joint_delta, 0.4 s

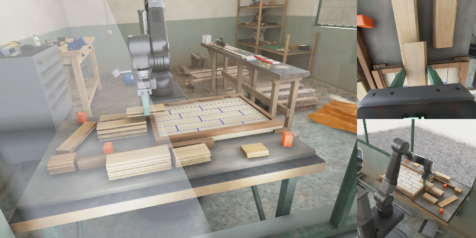R joints 7 32 93 0 54 -96, 503 -119 896, 0 0 -100, -100 2 0, 55. Torso joints 400. Base. Camera 1297 -157 1226, -88 18 -43, 22 97 -5

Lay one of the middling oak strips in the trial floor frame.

R411553420500527583490 B500500500
